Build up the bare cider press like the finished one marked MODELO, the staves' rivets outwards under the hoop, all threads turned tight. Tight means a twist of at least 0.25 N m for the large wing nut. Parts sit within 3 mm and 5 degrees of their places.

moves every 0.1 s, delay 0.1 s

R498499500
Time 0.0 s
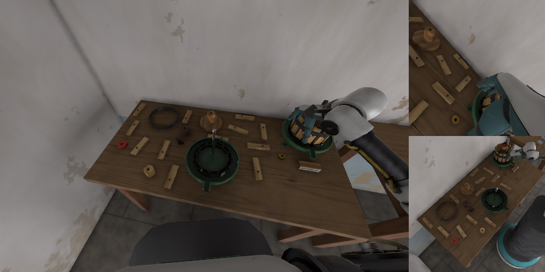C551 R592611348500600500494500600096t515488623i521606624m504606625r487607622l472604602e620585250 E496550

Rm500498500
Ri498500500m500481499r500489501l500498501
R499498501i496500500m500456485r500458494l502476507
Ri495500500m502445462r502437467l506446496
Rm502459456r503450448l507439468
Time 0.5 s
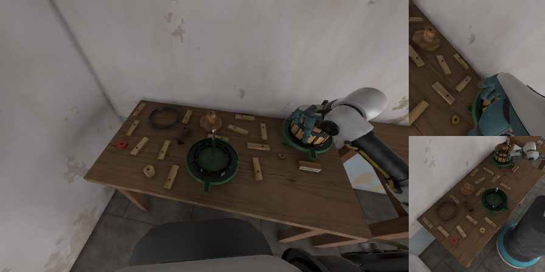C551 R592611348500600500494500600080t515488623i517606624m504561609r488562613l474577609e620585250 E496550

Ri498500500m502483469r502477457l505462455
Rl501489465
Rm500499494l500500486
Rt500501500i500499500m500500496r500501495l500501494
R499497504501502501500t500512501i500489501m500500497
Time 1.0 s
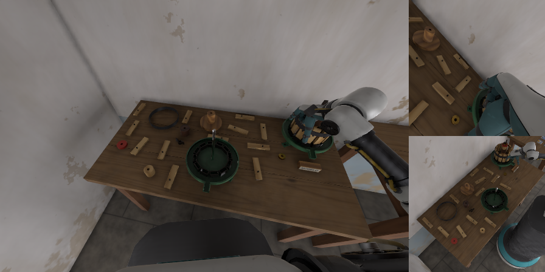C551 R592611348500600500494500600072t515488623i515605624m506544577r490539570l478538563e620585250 E496550

R499494510502505503500t500514501i500488501
R501488521505512506500t500510501i500491501
R501483533507518509500t500513501i500486501m500500498r500500498l501500498
R499480543507523512500t500505500i500495500m500500499r500500499l501500499
R494478549507526513500t500517500i500485500m500500498r500500499l500500499
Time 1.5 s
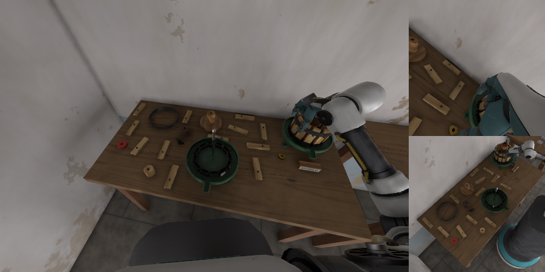C551 R592606359489599509515493599043t515507625i516585626m506544573r490540565l479539559e607600262 E496550

R490477551506527513500t500501500i499500500m500500501r500500501l500500501
R486476552505527511500t500496500i500504500
R486479544503523508500
R488483533501517505500
R494489518501511502500
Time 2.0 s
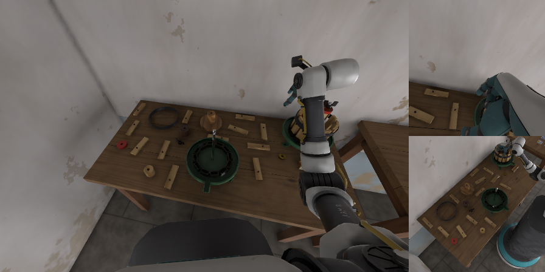C551 R587596381478595521552493585045t515506625i515588626m506544574r490540566l479539560e577606290 E496550

R498494507
hold
hold
R498498499
hold
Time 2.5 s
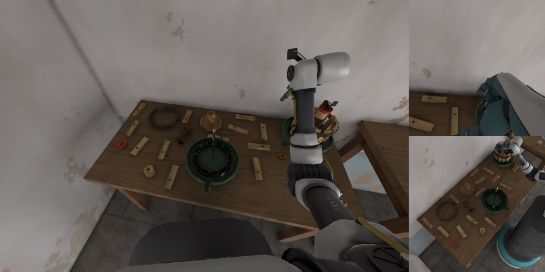C551 R587595384479595523556492582046t515505625i515588626m506544574r490540566l479539560e574605293 E496550

hold
R498497498
R498496498
R498496498
hold
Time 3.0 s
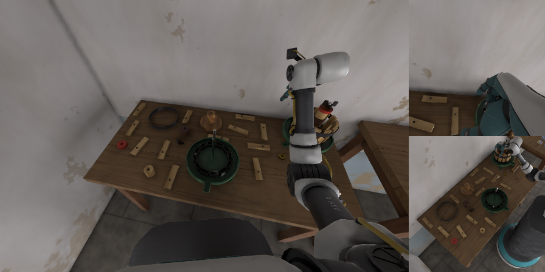C551 R586595384479595523556492582046t515505625i515588626m506544574r490540566l479539560e574605293 E496550

hold
hold
B501502500
B502509499
B504520497
B507531495
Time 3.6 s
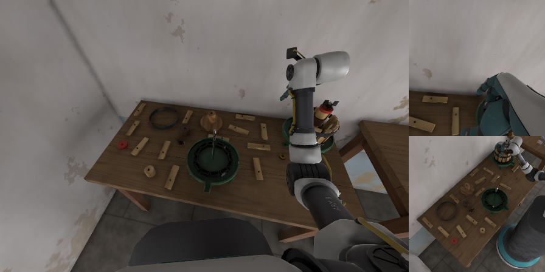C551 R586595384479595523556492582046t515505625i515588626m506544574r490540566l479539560e572605293 E496550

B510541493
B512550492
B513558491
B514563490
B515566489
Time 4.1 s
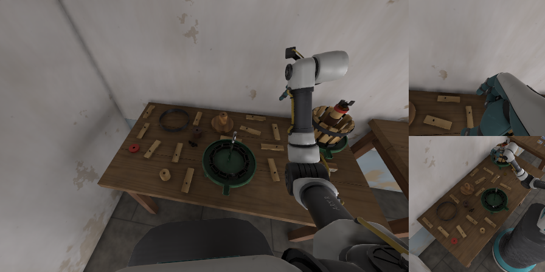C551 R585595384479595523556492582046t515505625i515588626m506544574r490540566l479539560e575605293 E496550

B516569488
B516569489
B516568489
B515566490
B514562490
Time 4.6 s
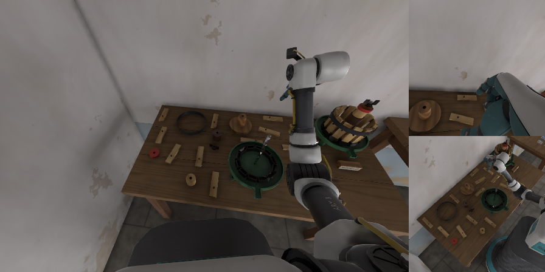C551 R587595384479595523556492582046t515505625i515588626m506544574r490540566l479539560e574605293 E496550

B512554491
B511547492
B509538494
B506528496
B504517497
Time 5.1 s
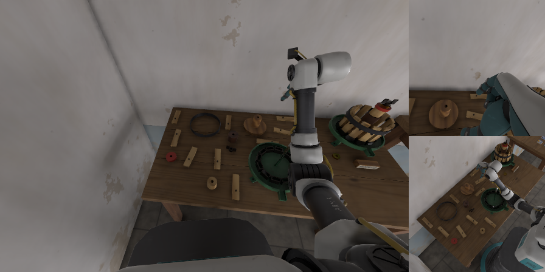C551 R588595383479595523556492582046t515505625i515588626m506544574r490540566l479539560e576605292 E496550

B502507499
hold
hold
hold
hold
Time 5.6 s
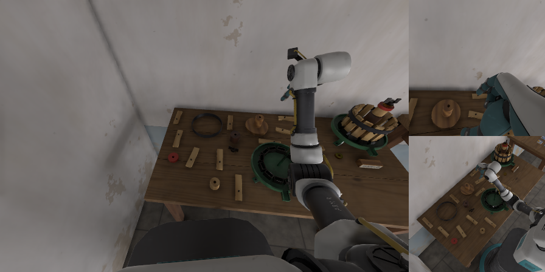C551 R587595384479595523556492582046t515505625i515588626m506544574r490540566l479539560e573605293 E496550

hold
hold
hold
hold
hold
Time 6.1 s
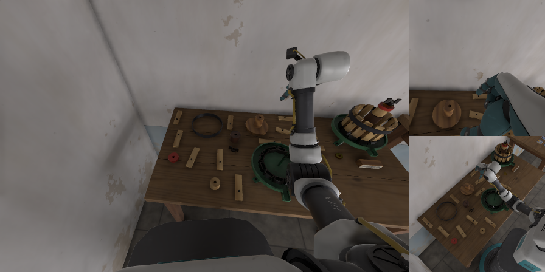C551 R587595384479595523556492582046t515505625i515588626m506544574r490540566l479539560e574605293 E496550

hold
hold
R498500499
R499506499e502508500
R499516499e503518500
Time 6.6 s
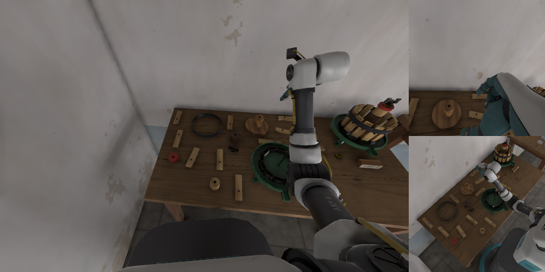C551 R586595384479595523556492582046t515505625i515588626m506544574r490540566l479539560e574605293 E496550

R499525499e503527500
R499529499e503530499
R499527499500500500500e504528499
R499526499e504527499
R499521499e504524501
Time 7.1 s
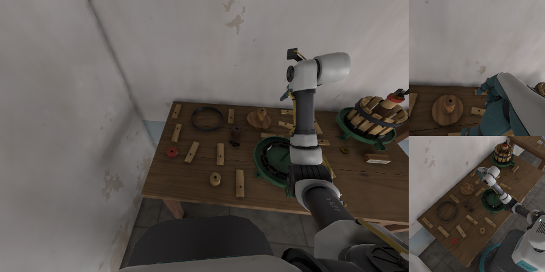C552 R587597381479595523556493582046t515505625i515588626m506544574r490540566l479539560e574606290 E496550

R499520499e504524501
R499519499e504524502
R498520499e504525502
R499517498e504524503
R499510498e505518504
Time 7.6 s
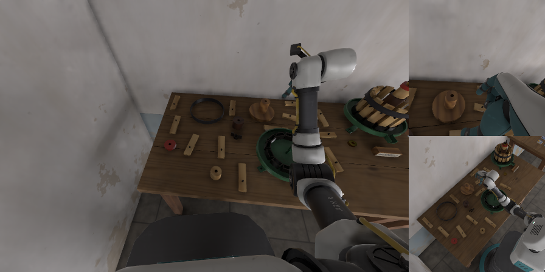C554 R587595378479595523556493582046t515505625i515588626m506544574r490540566l479539560e576606288 E496550

R499501498
hold
hold
hold
hold
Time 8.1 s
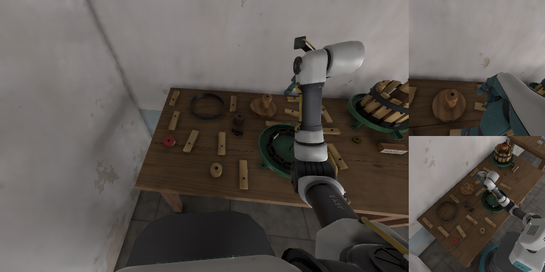C554 R587593377479595523556492582046t515505625i515588626m506544574r490540566l479539560e576605288 E496550

E499500
E486495
E460487
E432477
E417472
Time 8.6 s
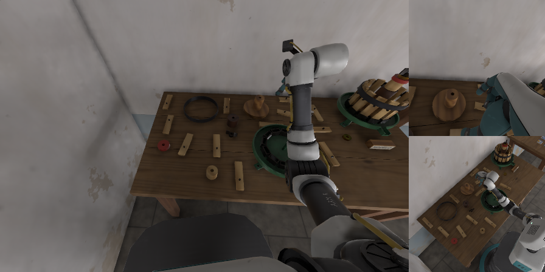C552 R568594386476595520546492589046t515505625i515588626m506544574r490540566l479539560e568605296 E489548

E425475
hold
hold
hold
hold
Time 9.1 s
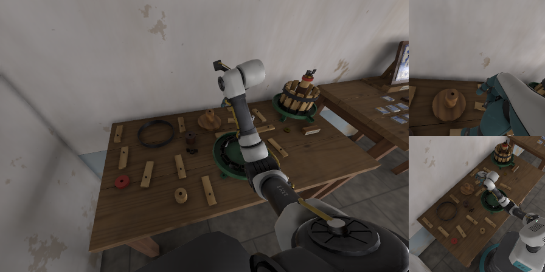C547 R526596397472595514521492597046t515505625i515588626m506544574r490540566l479539560e549607310 E474543

hold
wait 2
R498504507500502500500
R495510516500505500500
R493522532500510501500
R492530543500514503500
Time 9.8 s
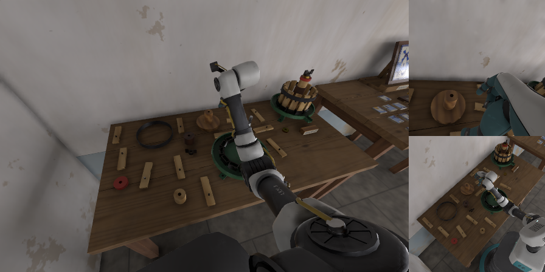C547 R524600403472595515527493596046t515505625i515588626m506544574r490540566l479539560e544607311 E474543

R494538550500516506500
R496538548500515509500
R499532539501512510500
R500521526501508510500
R500510513501505506500
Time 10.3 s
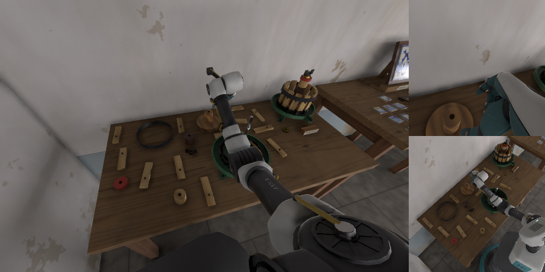C547 R522615422465592520545498589046t515505625i515588626m506544574r490540566l479539560e537602314 E474543

hold
hold
hold
hold
R500499499
R499499499t500503500i500497500
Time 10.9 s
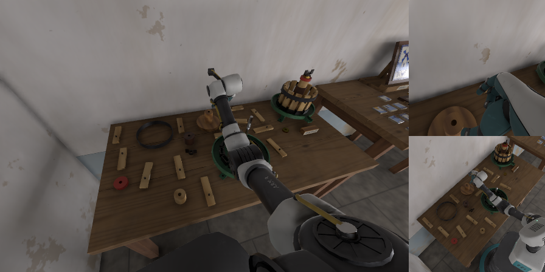C547 R522617424462590521548500588046t515505625i515588626m506544574r490540566l479539560e536600316 E474543

R494502499
R488507499t500502500
R479517499500500501500t501515499i501485499m500500498r500500498l500500498
R475525499t500504500i500495500m500500499r500500499l500500499
R477531499t499498500i499503500m500499500r500500501
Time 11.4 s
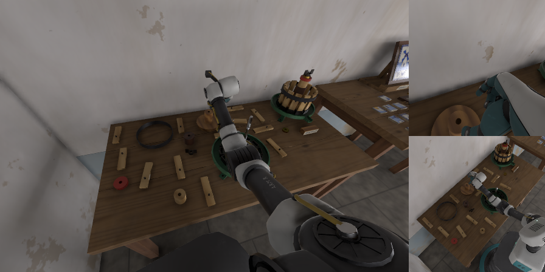C547 R517622425461590521548500588032t516514625i516578625m506544573r490540565l478539559e531601315 E474543

R484530499t499493500m500500501r500500501l501500501
R492527499m500500501
R496522499
R499515499
R500509498
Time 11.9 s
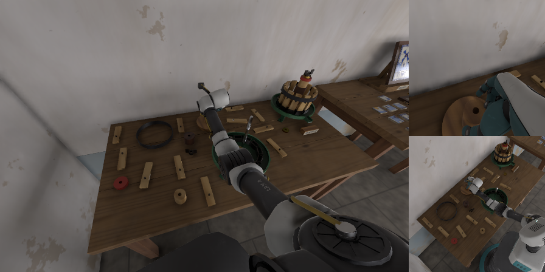C547 R512635425461590521548500588041t515509625i515585626m506544574r490540566l479539559e529602313 E474543

R500503498
hold
hold
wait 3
R501498499
hold
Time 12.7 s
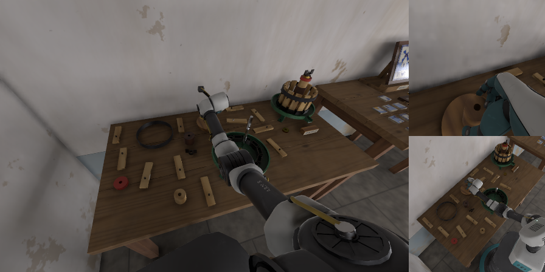C547 R512637425461590521548500588041t515509625i515585626m506544574r490540566l479539559e529603313 E474543

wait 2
Rt500505500i500496500
hold
Rt500505500i500496500
Rt500504500i500496500
Ri500495500
Rt500503500i500495500
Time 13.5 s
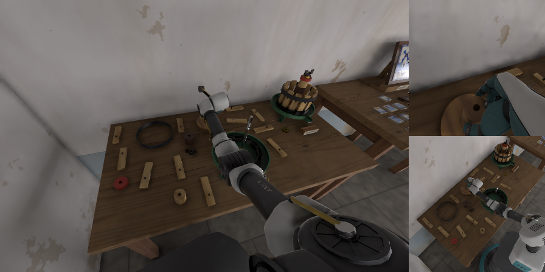C547 R512637425461590521548500588032t515515625i515579626m506544574r490540566l479539559e529603313 E474543

Rt500504500i500494500
Rt500504500i500494500
Rt501500500i500498500
Rt501508499i501490498m500500499r500500499l500500499
Rt501517497i502482496m500500497r500500497l500500497
Rt502524495i503477494
R499497498m500500497r500500497l501500497
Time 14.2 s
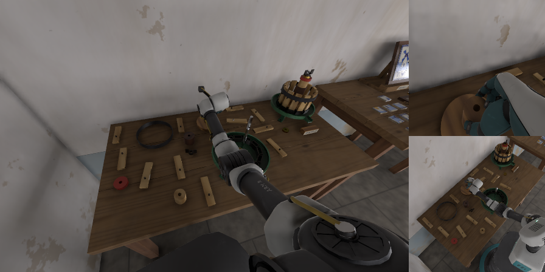C547 R512637425461590521548500588025t515518624i515573625m506544572r490540564l479539557e529603313 E474543

Rt502524494i503477494m500500497r500500497l501501498
Rt501517496i501483496m500500497l501501498
Rt500510498i500489498m500500497r500500497l500500498
Rt501510499m500500497l500500498
Rm500500497r500501497l500500498
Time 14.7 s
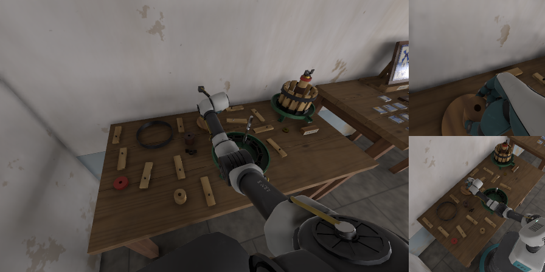C547 R512637425461590521548500588025t514518624i515573625m506544567r490540560l479540554e529603313 E474543

R500495499m500500497r500501497l500501498
R500491499
R501481499500499499500m500501498r500501498l500501499
R502468500498498497500t501512498i501489498l500501499
R506453502496496494500t501512498i501490498r499501499
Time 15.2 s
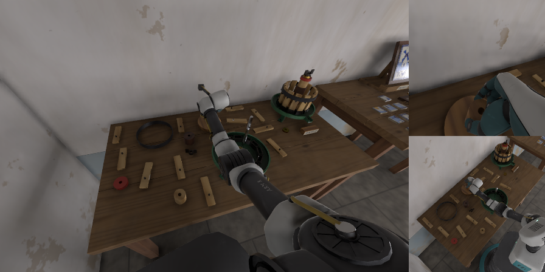C547 R512632425462590520547500588014t515526624i516565624m506545564r490541557l478541551e529601314 E474543

R511441504493493492500t500511498i501490498r499502499
R517434504492491490500t501510497i502490497m500500499
R520433503492490491500t499497502i499503502m500499511r500498510l501497509
R515453500494493494500t499496502i499505503
R507477499t499497503
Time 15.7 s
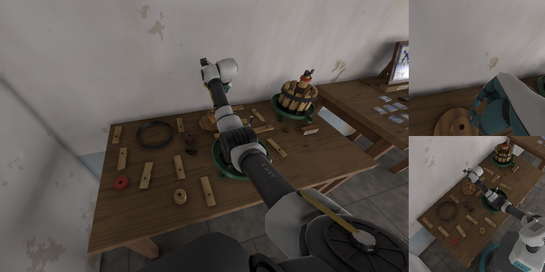C547 R520605427473596506536505593004t515532624i516561625m506543571r490540564l479539558e529583324 E474543

Rt500503501i500498501
Rt500505500i500496500
Rt500506500i500495500
Rt500505500i500495500
Rt500504500i501495500
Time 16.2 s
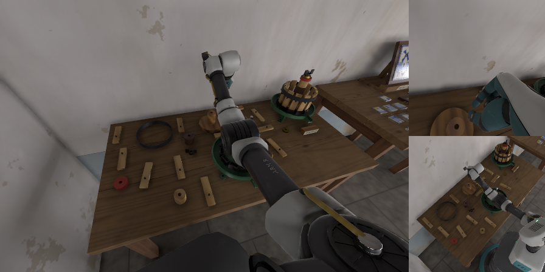C547 R520604427473596505536506593000t515538625i516556626m506544574r490540566l479539560e529582324 E474543

Rt500505500i501495500
R499500497500501500500t500487500i499513500
R497503494501504500500t500474500i499525500
R495509491503510501500t500467499i499533499
R495516487505516503500t500476499
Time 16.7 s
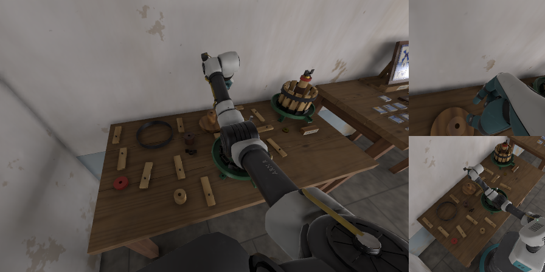C547 R519606426473596507541504591028t515518625i515577626m506544574r490540566l479539560e528585323 E474543

R497522484507520506500
R500526482508521508500
R502525483508519508500
R502519486507515506500
R501511491504510503500
